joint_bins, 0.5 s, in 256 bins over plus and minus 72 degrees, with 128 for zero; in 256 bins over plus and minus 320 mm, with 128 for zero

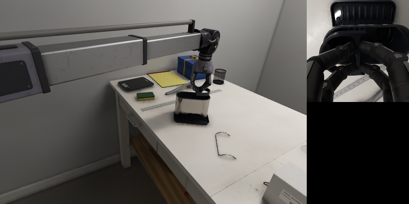R joints 77 260 259 2 -92 -131, 276 -964 1016, 2 4 -100, 58 81 5, 0, tips 18 -7 145, 18 7 146, -18 7 146, -18 -7 145. Torso joints 932. Camera -348 -359 1394, 77 -43 -48, -48 -88 2

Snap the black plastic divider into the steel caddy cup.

128 128 128 128 128 128 0 128 128 128 128 128 128 128 128 128 128 128 128 125
